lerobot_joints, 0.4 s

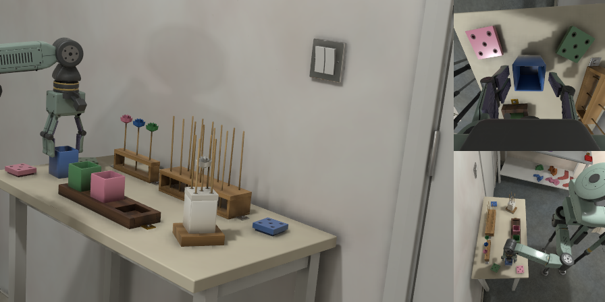R joints -89 97 81 106 81 97 74, 616 279 72, 0 0 -100, 100 -4 0, 74. Torso joints 619. Base. Camera -317 -1263 520, 68 69 -23, 72 -68 8
{"j1.pos": -89.2, "j2.pos": 97.2, "j3.pos": 80.5, "j4.pos": 106.0, "j5.pos": 80.6, "j6.pos": 97.0, "j7.pos": 74.3, "grip.pos": 61, "t1.pos": 619.0, "forward.pos": 0.0, "left.pos": 0.0, "turn_left.pos": 0.0}

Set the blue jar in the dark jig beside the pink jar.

{"j1.pos": -89.3, "j2.pos": 96.3, "j3.pos": 81.6, "j4.pos": 106.4, "j5.pos": 81.6, "j6.pos": 96.2, "j7.pos": 74.3, "grip.pos": 40, "t1.pos": 619.0, "forward.pos": -0.2, "left.pos": 0.1, "turn_left.pos": 0.0}
